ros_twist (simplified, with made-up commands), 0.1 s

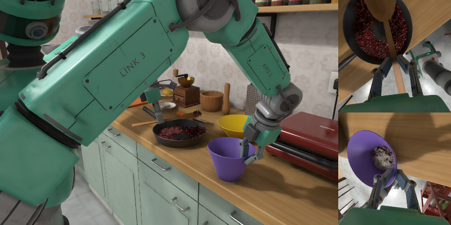R 550 -49 95, -8 34 -94, 21 -92 -35, 7. L 405 298 107, 24 -3 -97, -15 -99 -1, 16. Base. Camera 140 -589 469, 30 89 -34, 94 -33 -2

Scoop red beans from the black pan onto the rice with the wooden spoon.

right_twist: {linear: {x: 0.000, y: 0.000, z: 0.000}, angular: {x: 0.00, y: 0.00, z: 0.00}}
right_gripper: {position: 0.000}
left_twist: {linear: {x: -0.003, y: -0.120, z: 0.037}, angular: {x: 0.01, y: 0.00, z: -0.49}}
left_gripper: {position: 0.000}
cmd_vel: {linear: {x: 0.000, y: 0.000}, angular: {z: 0.00}}
